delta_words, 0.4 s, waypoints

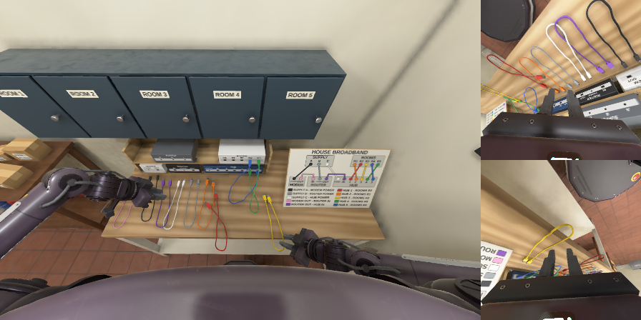R 178 704 140, -49 79 36, -59 0 -81, 22. L -316 586 283, 33 89 32, -70 0 71, 24. Base. Head 0 52. Camera 769, 0 79 61, 100 0 0

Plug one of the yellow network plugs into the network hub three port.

R left 28 up 9 away 91 tipaway 4 cw 25 tipleft 3 L right 0 B500500500
